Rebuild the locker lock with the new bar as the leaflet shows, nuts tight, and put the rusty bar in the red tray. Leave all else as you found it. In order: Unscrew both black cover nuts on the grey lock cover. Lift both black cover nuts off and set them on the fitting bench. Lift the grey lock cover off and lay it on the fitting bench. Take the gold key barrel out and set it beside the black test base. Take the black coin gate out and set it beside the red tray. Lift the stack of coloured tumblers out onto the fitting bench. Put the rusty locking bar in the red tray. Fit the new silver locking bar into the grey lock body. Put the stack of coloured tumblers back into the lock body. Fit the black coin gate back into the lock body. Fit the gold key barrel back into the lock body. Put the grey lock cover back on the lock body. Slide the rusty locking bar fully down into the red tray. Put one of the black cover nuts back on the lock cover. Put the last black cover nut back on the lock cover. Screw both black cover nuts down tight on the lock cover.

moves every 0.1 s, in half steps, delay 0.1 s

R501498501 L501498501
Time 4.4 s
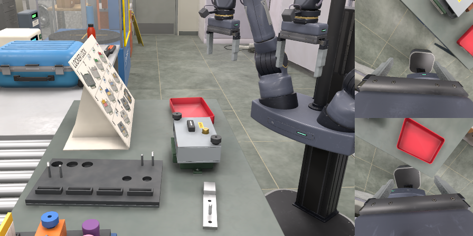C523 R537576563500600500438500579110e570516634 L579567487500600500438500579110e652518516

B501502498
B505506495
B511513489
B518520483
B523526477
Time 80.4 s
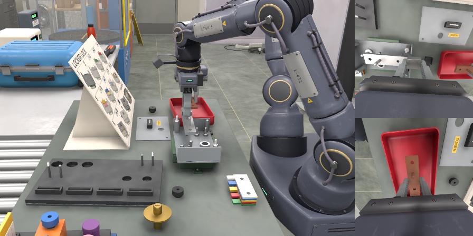C523 R511617559500600500401500485029e577516559 L505603499500600500494500600037e552522440

hold
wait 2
L500500497499500499500
L499506499
L499510499
L501510499
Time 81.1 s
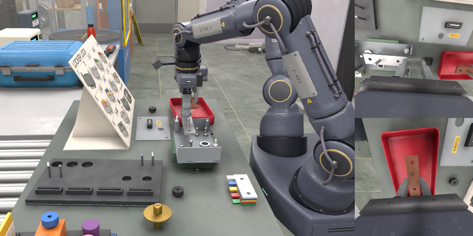C523 R511617559500600500401500485029e577516559 L504605499500600500494500600037e551523440

L503508497
L503508497
L503508497
L503508497
L501508499
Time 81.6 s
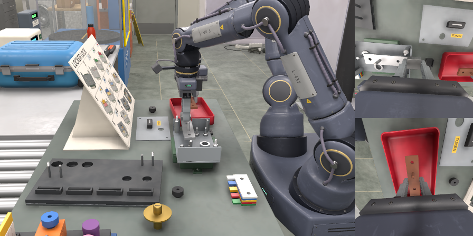C523 R511617559500600500401500485029e577516559 L505608499500600500494500600037e550523441

L501508499
L503508497
L503508497
L503508497
L501508499
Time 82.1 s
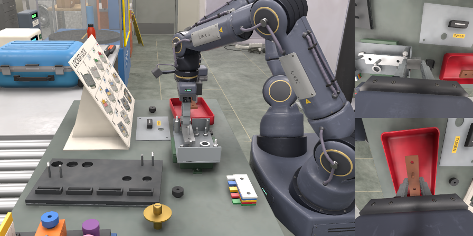C523 R511617559500600500401500485029e577516559 L505611499500600500494500600037e549524441

L503508497
L503508497
L503508497
L501508499
L501508499
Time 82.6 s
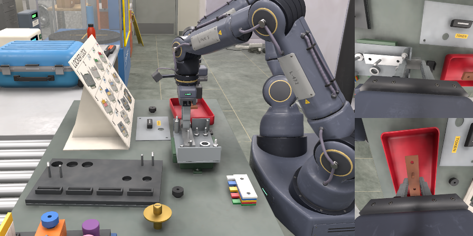C523 R511617559500600500401500485029e577516559 L505614499500600500494500600037e548524442

L503508497
L502504496
hold
R501496499
hold
R501498499 L503504497500500500512
R503514497 L503502497
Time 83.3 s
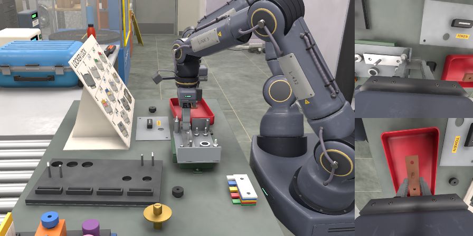C523 R511617559500600500401500485029e577516559 L505615499500600500494500600037e548524442

R502532496 L501498499
R502540496
R502540496499500501500
R503534497
R503530497
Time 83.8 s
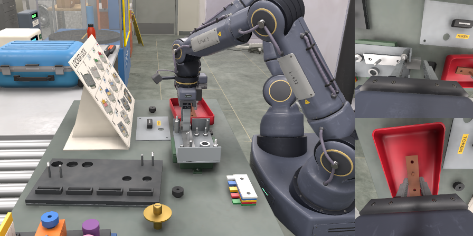C523 R510624558499600501401500485029e572517560 L505614499500600500494500600049e548524442

hold
R504532499499500499515 L500498500
L500482500
L500460500
L503434497
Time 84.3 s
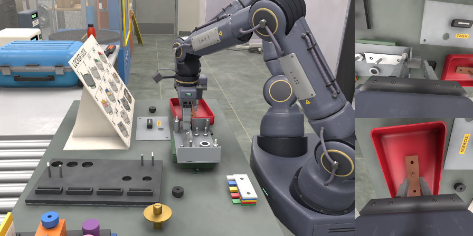C523 R511627558500600501401500485039e572518560 L505610499500600500494500600049e549524442

L505418490500500500540
R501504499 L516426470500500500540
L528448448500500500540
L541482426500500500540
R501502499 L546500410500500500540
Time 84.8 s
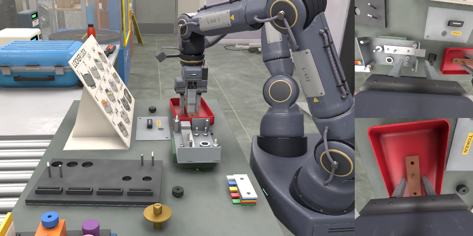C523 R511627558500600500401500485044e570518561 L510597490500600501494499600070e558518431

R501486499 L547510406499500499539
R501464499 L547512406
R502436496500504500500 L549512405
R505420493499508501503 L552512402
R506434486500516500500 L550512406
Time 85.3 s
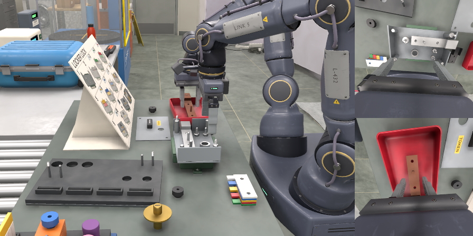C523 R511617558500600500401500487045e577516558 L521600465500600500494500600109e574514413

R505458479500524500500 L550512406
R506482471500530500500 L546512407
R509494468500536500500 L547514406
R510498467500538500500 L549520408
R510500467500540500500 L546528413
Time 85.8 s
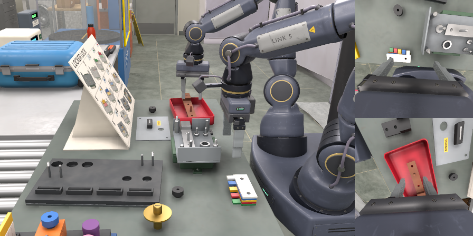C523 R513611550500600500402500518048e581516557 L535605439500600501494499600109e593515400

R509500468500538500500 L534542437
R509500465500540500500 L523556457
R509500465500538500500 L511552482
R507500466500538500500 L503538494
R507500466499538501500 L501522499
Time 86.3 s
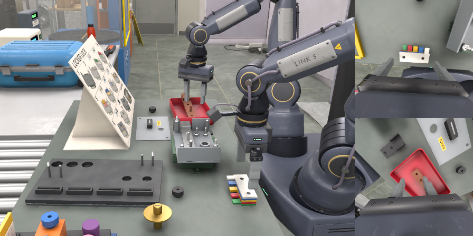C523 R514611542500600501412500548048e582516557 L538616431501600500494500600109e596516399

R510500467499540501500
R510500467500540500500
R509500468500538500500
R509500468499538499500
R510500467499540499500
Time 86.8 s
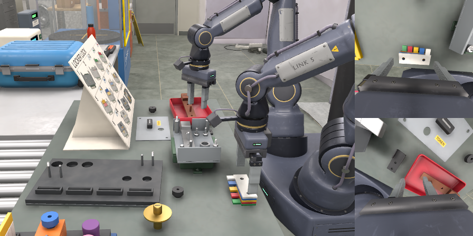C523 R516611534500600500434500575048e581516557 L538617431501600500494500600109e596516399

R509500465500540500500
R507500466500538500500
R509500465499538501500
R510500467499540501500
R509500468500538500500
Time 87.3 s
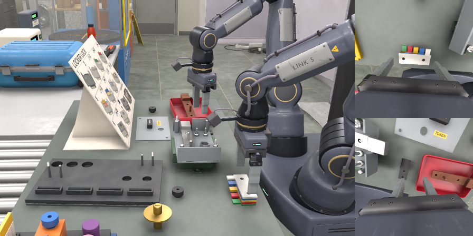C523 R518612525499600500465500594048e579516557 L538617431501600500494500600109e596516399

R509500468500538500500
R509506471500536500500
R508514474499530499500
R505522482499520499500
R503526492499510501500
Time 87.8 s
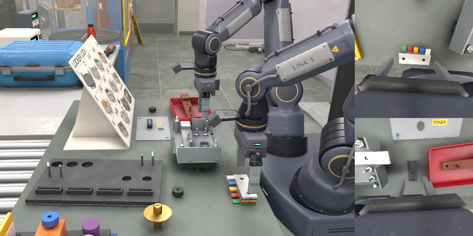C523 R519615517500600500493500600048e574516557 L538617431501600500494500600109e596516399

R503520497499504501500
R503508500500502500500
hold
hold
R501516499 L501516501499498501500
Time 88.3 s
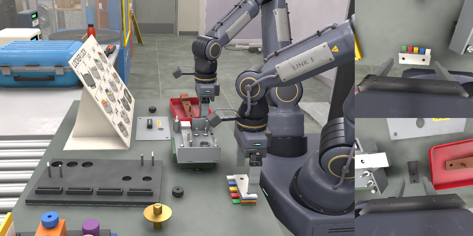C523 R520617517500600500494500600048e572516557 L538617431501600500494500600109e596516399

R501534499 L501534504500496503500
R501544501 L501544504
R501542501e466508504 L501542501500498500500
R503532500e470508506 L501534499
R503522500 L503522500
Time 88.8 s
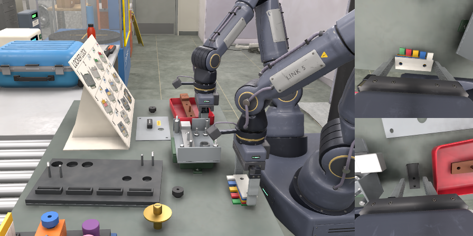C523 R520627517500600500494500600048e564518558 L538627431500600500492500600109e588515402

L503510500
R503502500500500500460 L503502500500500500460
R501498499500500500460 L501498501500500500460
R500498500500500500460 L500498500500500500460
R501500501500500500460
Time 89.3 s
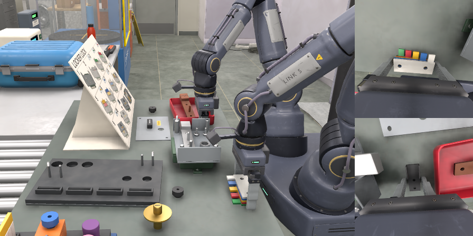C523 R519628517500600500494500600031e563518558 L538628431500600500492500600103e586515402

hold
L503500500500500500460
L503500500500500500490
L503500500500500500490
R500496500 L503496500500500500490
R490482498 L503480500
R476462497 L501456501
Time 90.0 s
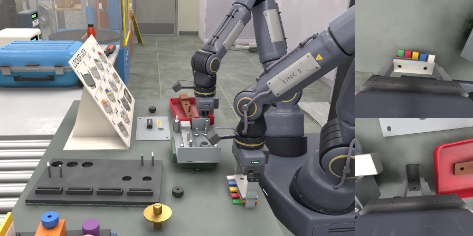C523 R519627517500600500494500600031e563518558 L538627431500600500492500600096e587515402

R460438498 L501428501
R449422497 L500408503
R445416496 L491400511
R453428496 L480410523
R465446497 L462434548500502500500
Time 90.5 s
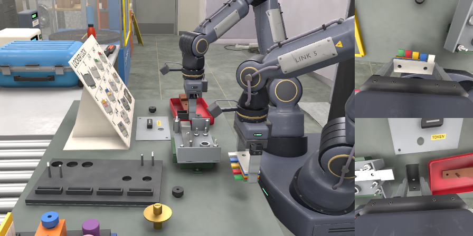C523 R507610516500600500494500600031e565518557 L537607433500600500492500600096e599516398

R475464499 L446458568
R486482499 L434474582
R497494500 L431480581
R503498500 L431482581
L435484580501502501500e425500557
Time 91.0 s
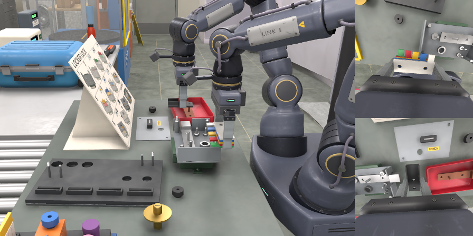C523 R503604516501600500494500600031e564518557 L522598451501600499493501600096e578514408

L438490578
L441500572
L455522551
L473540530
L489542512
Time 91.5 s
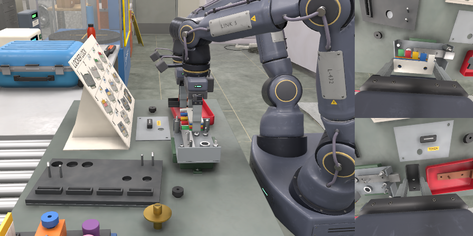C523 R503604516500600500494500600031e564518557 L507600468500600500494500600096e563516421

L497532503
L501518499
hold
hold
hold
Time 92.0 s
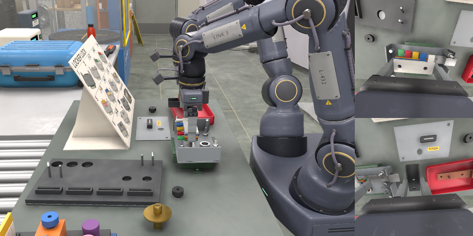C523 R503604516500600500494500600031e564518557 L506606469500600500494500600096e561517422

hold
L503500500
L501504501
L500508500
L500508500
L501508499
L501508499
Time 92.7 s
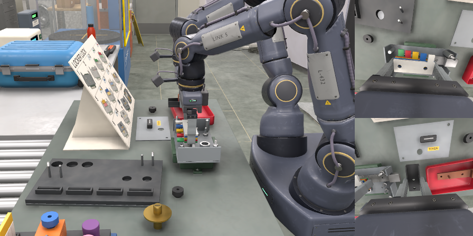C523 R503604516500600500494500600031e564518557 L506608470500600500493500600096e560517423

L501512499
L501510499
L501508499
L501508499
L500508500
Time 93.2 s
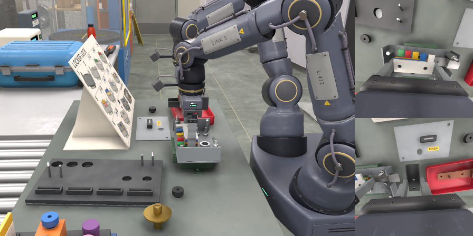C523 R503604516500600500494500600031e564518557 L506611470500600500494500600096e559518423

L500508500
L500510500
L500512500
L501510499
L501508499
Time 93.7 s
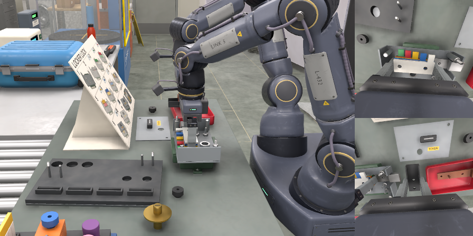C523 R503604516500600500494500600031e564518557 L506614470500600500493500600096e558518424

L501506499
hold
hold
L501500499500502500510
L501498499500500500508
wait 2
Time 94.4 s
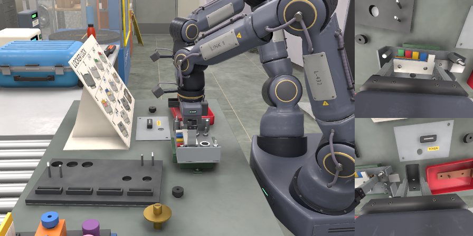C523 R503604516501600500494500600031e564518557 L506615470500600500493500600104e557518424

hold
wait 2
L503496500
L503478500
R503496497 L501456499
R508486485 L499436487
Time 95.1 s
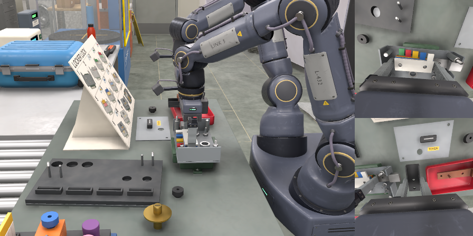C523 R503604516501600500494500600031e564518557 L506610470500600500493500600104e559517423

R514474468500498503500 L494430470500500500460
R527472438 L486450440500500500460
R536480414 L480482415500500500460
R540492402 L475502398
R537502407 L476512395500500500460
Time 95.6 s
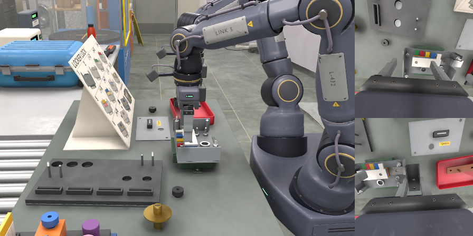C523 R510599497499600500493500600031e561518554 L501601450500600500493500600069e565516415

R531522429499498499500 L476514395499500501462
R521540454 L476516393
R511544479 L474514394
R506536492 L473514392500500500500
R501520499 L474514397
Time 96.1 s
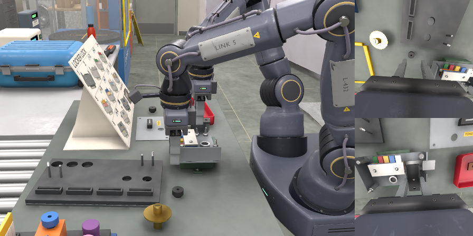C523 R514608488500600500493500600031e553519549 L494605423500600500494500600038e565518407

L474516394
L478514404
L482512417
L486512437
L491510463
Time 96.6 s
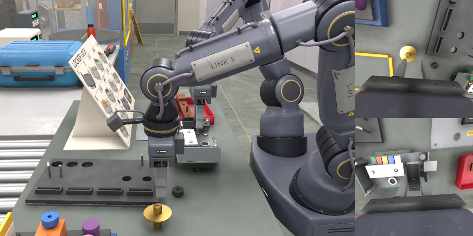C523 R514608488500600500493500600031e553519549 L489609402500600500494500600038e561521402

L495506483
hold
hold
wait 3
R503500503 L503496503
hold
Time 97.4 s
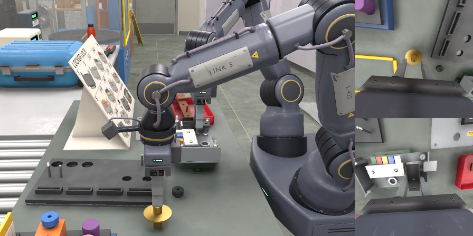C523 R513608488500600500493500600031e553519549 L488610400500600500494500600038e560521402

hold
hold
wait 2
R503502500
R501508499
R501510499
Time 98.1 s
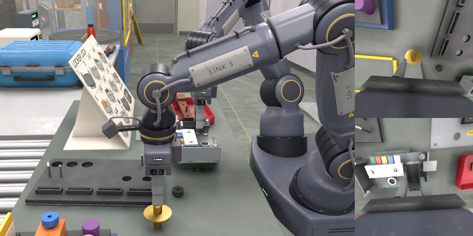C523 R514609488500600500493500600031e552519549 L488610400500600500494500600038e561521402

R503510500
R504510502
R501510501
R501510501
R501510501
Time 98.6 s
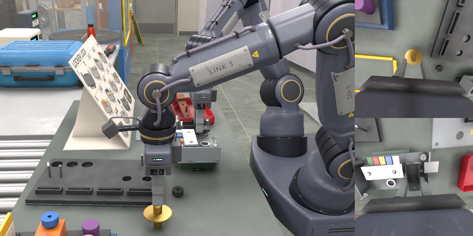C523 R514612488500600500493500600031e551520548 L488610400500600500494500600038e561521402

R501508501
R500508500
R503510500
R503510500
hold
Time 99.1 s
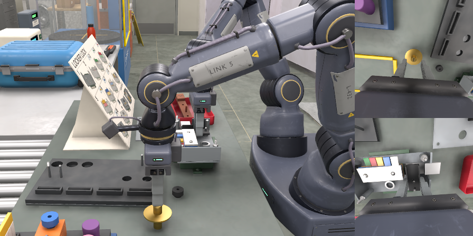C523 R514615488500600500493500600031e550520548 L488610400500600500494500600038e561521402

hold
hold
R501500501501500501510 L501514501
R501500501500500503506 L501526501
Re497504506 L503532500
R503498500 L503526500
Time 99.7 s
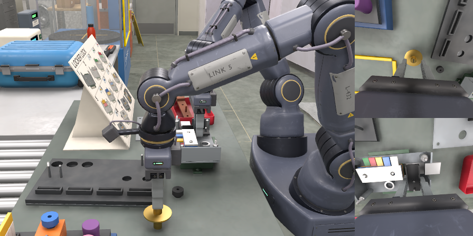C523 R514615488499600500492500600040e550520548 L488613400500600500494500600038e559522402

L503520500
R503498500500500500500 L503514500
L503508500
R501496501 L501502501500500500462
R501478501
